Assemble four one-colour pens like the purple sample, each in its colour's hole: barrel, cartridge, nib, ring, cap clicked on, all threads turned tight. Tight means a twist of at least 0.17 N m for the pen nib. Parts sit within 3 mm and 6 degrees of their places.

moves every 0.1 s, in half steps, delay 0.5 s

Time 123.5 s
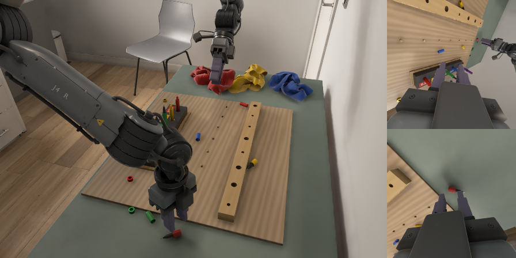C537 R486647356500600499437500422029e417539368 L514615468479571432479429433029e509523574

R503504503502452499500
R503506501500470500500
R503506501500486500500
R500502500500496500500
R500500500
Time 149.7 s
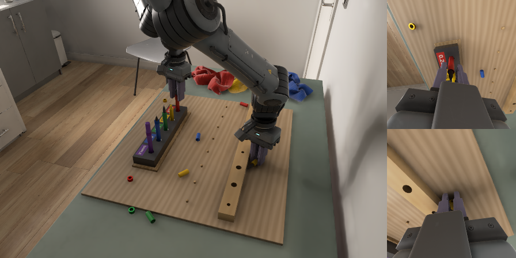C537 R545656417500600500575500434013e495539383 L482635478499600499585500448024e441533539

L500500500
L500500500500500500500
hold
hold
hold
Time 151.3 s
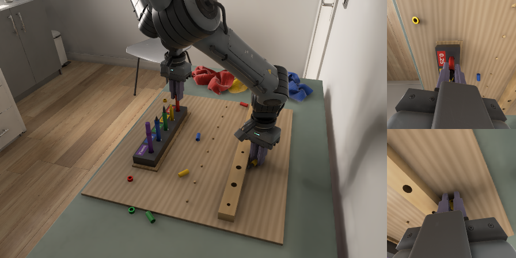C537 R544656417500600500575500434013e495538383 L482635478500600500581500442014e439532536

L501500497500606500500
L499500498500608500500
L500500500498608501500
L502500499498606501500
L501500497500606500500
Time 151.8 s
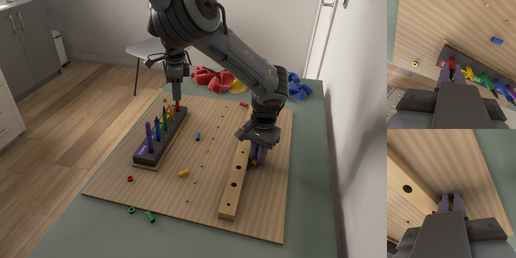C537 R544656417500600500575500434013e495539383 L482635478500600500490500400014e461538553

L501500497500606500500
L499500498500608500500
L499500498500608500500
L501500497500606500500
L501500497500606500500
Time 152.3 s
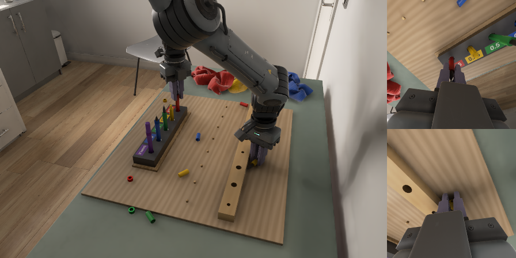C537 R544656417500600500575500434013e495539383 L482635478500600500409500458014e482539559

L499500498500606500500
L499500498500606500500e568496468
L499498498500608500500
L501498497501608502500
L499500498500606500500
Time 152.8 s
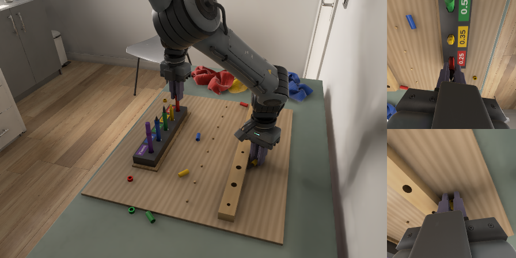C537 R544656417500600500575500434013e495539383 L482635478500600500418500558014e501540557

L499500498500606500500
L499500498500608500500
L499500498500606500500
L499500498500606500500
L499500498500608500500
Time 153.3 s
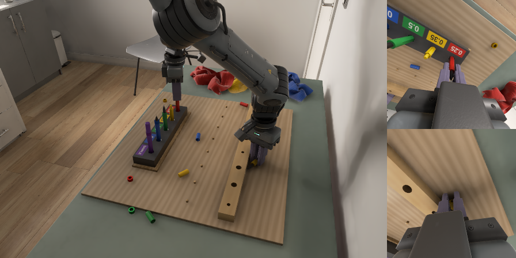C537 R544656417500600500575500434013e495538383 L482635478500600500509500600014e519538548

L500500500500606500500e542482432
L500500500500588500500e523490459
L500500500502566499500e505498488
L500500500502538499500
hold
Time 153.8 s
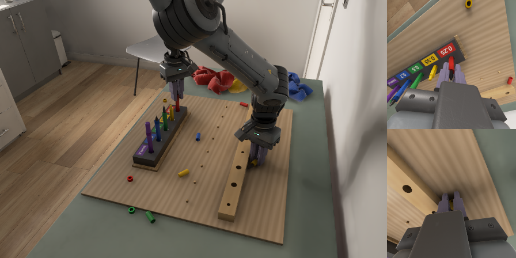C537 R544656417500600500575500434013e495538383 L482635478500600500590500544015e536535531

hold
hold
R500486500 L500500500498476501500
R500472500500502500500 L500500500498452501514
R493462504504512501500 L500500500500448500500
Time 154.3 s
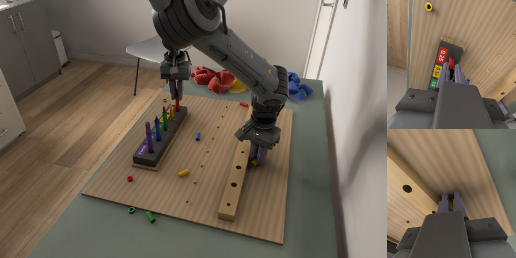C537 R544656417500600500575500434013e495538383 L482635478500600500599500484014e541533521

R487456511509524501500 L499500498500458500500
R474458517514542504500 L499500498500476500500
R469462520519558507500e447516466
R465468521521566508500
R465472523523568512500 L500496500
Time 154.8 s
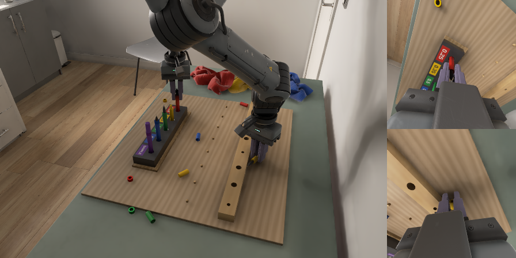C537 R544652417500600501574500432013e494538380 L482635478500600500600500507014e539534525

R464476526522566516500 L499482503
R466476525522566516500 L501464502
R464476524523566520500 L500446500
R461476523522564524500 L501436496498496501500
R464476526521562527500 L516434484485476500500
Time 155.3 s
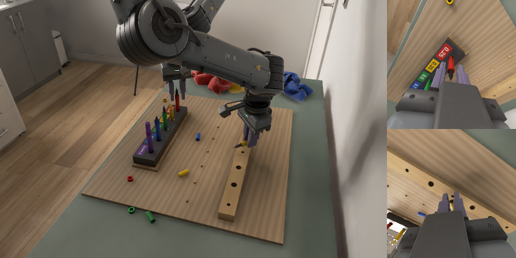C537 R537641422500599517533516407013e481542370 L482635478500600500598500522028e537535529

R469476527521560527500e452510515 L534436475473454502500
R472478524519554526500 L539454471470444505500
R472480517517546526500 L535474466469444510500e529450545
R472480517517544528500 L537482463466442513500e498466561
R472476524518550532500 L545480463460436519500e477474574
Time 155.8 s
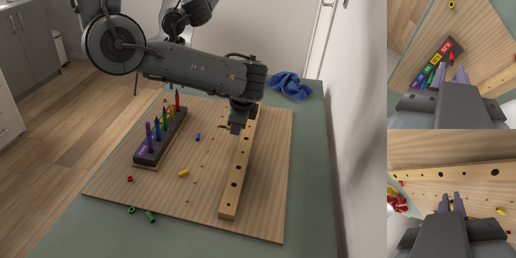C537 R527634429498593538468535412013e464547372 L482622477499600497597501526028e536534535

R466476525518552538500 L551476461455432524500
R465474523519550540500 L553476456455430531500
R471474522518546536500 L553478456456436535500
R474478519515538533500 L544480461460446533500
R481480519512528526500e486498502 L534486468467458529500
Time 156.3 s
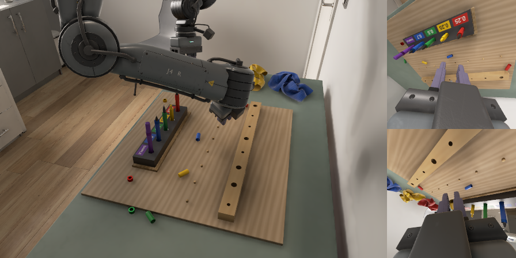C537 R519628435498584554422533447013e452550377 L493612468500595468569523569028e542522549

R488484514507518517500e493496490 L523496474477474522500
R492488509503508510500e497498490 L515504481487486512500
R496494508502504506500 L507504489495494506500
R499498503
hold
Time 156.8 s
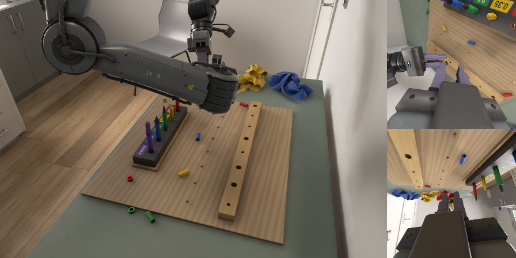C537 R510621441497573568401506489013e443551384 L506606457503576435510564576028e536517563

hold
L499510490496500499500
L500520481494500500500
L500526475496500501500
L500528473498502501500
L500526475
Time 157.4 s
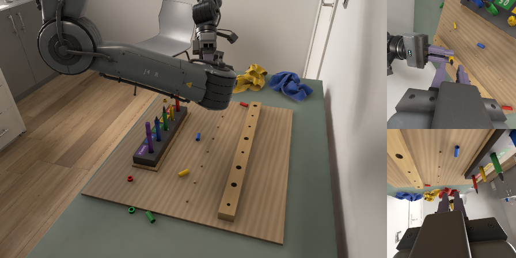C537 R509619443497571570400499496013e442550382 L509606454503571430497571571028e535518563

L502520479500500500472
L502514485e504510480
L500508492
L501504496
L500502500
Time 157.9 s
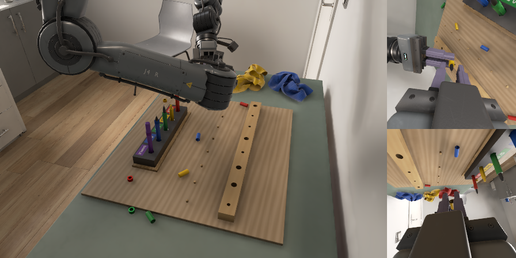C537 R509619443497571570400500496013e442550382 L509611449502568427497573568028e534523558

hold
L500500500
hold
hold
hold
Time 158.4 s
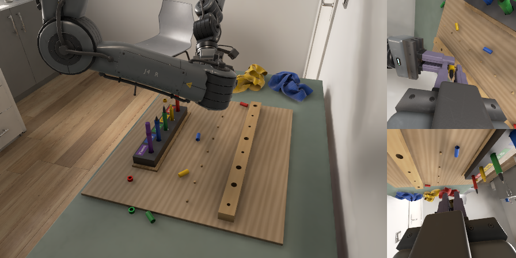C537 R509619443497571570400500496013e442550382 L509615445502568427497573568015e535526554

hold
R500500500500500500514
hold
hold
hold
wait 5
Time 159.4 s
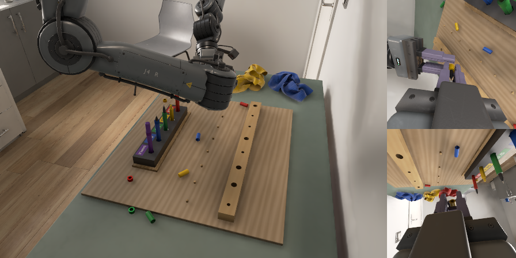C537 R509619443497571570400500496028e442550382 L509615445502568427497573568014e535526554

hold
R501500491e502498487 L499496504
R502500474e504494465 L500488513
R497500457500500500503e501492458 L496482522501492510500
R491504450496500501500e491490465 L488480529506476525500
R479510448490502501500 L482486531511458541500
R468516443486504502500 L478496524515442554500
R457522438483506505500 L472504517517432560500
R456524438480508504500 L473508513519428559500e480514502
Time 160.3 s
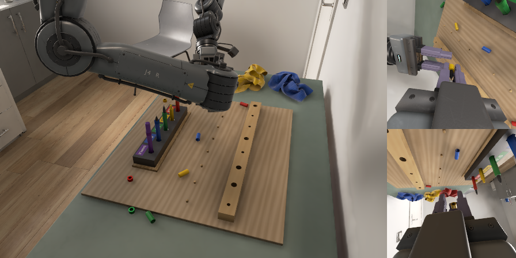C537 R509619439497571570400500496027e442550379 L509613447502569427496573568014e535525555

R452526442478508505500 L474512510518426557500
R450526442478508505500 L473512508517424555500
R449526443478508505500 L473512508518420551500
R449526443478508503500 L474512510519418548500
R451526444478508503500 L474512510518418545500e463524495
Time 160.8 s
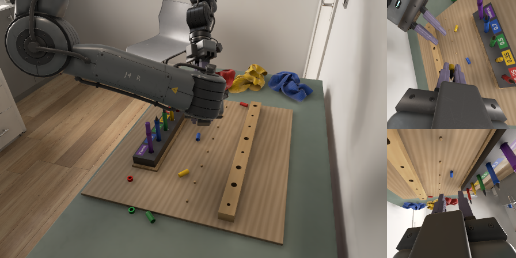C537 R501623423497579561400497500030e436546370 L503611454503578438433548557014e530524562

R449524445480508502500 L473510508517416541500e458524494
R449524443478510503500 L474510510518414538500e448526495
R449524443478510503500 L472512511518412536500e438526496
R451524444480508502500 L474512510518410532500e431526494
R450524442477508501500 L474510510519410528500
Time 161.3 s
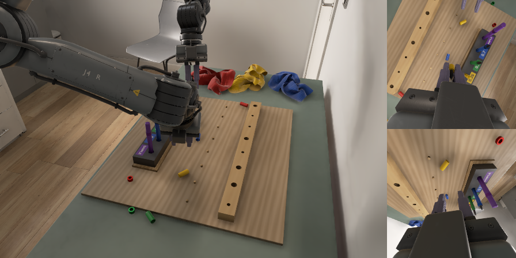C537 R487630407498590544401494509030e422540365 L496615456502589454400499493014e521530561

R450524442477510501500 L474510510518410524500
R449524445479510500500 L474512510519408521500
R454524447479508500500 L476512510520408517500
R457522451481508500500 L473512508519408513500
R464520459485506498500e486480490 L476512510518414509500e484516469
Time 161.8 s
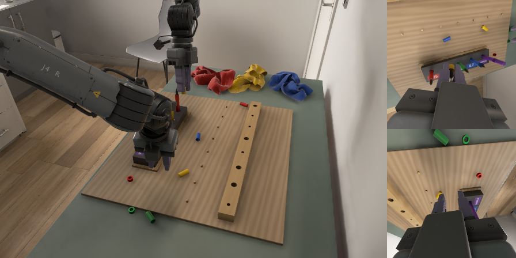C537 R473637391499597525402494518030e409532361 L488618459501596472444477420014e505537560

R471518467487506500500 L480512508516424505500
R482516476489504499500 L487512506513440502500
R488516489 L489514505509460501500
R492512496498502501500 L493512504504478501500
hold
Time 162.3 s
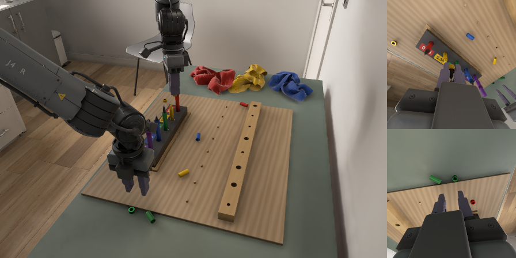C537 R460643376500600506404498527030e401525360 L481621462500600491531491405014e486542554

hold
L500500500500500500500
hold
L500504500
L502512499501500496500
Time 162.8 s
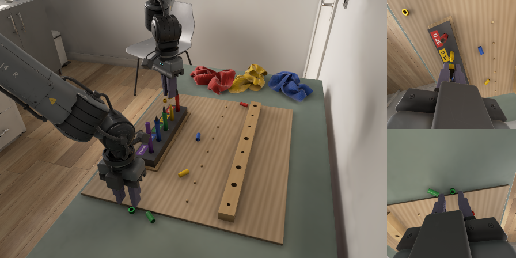C537 R456647372500600500405500530030e400524359 L477624464500600500568500426014e484545548

L502518499
L502520499
R500500500 L496520501
L498516501
L502512499
L502510499
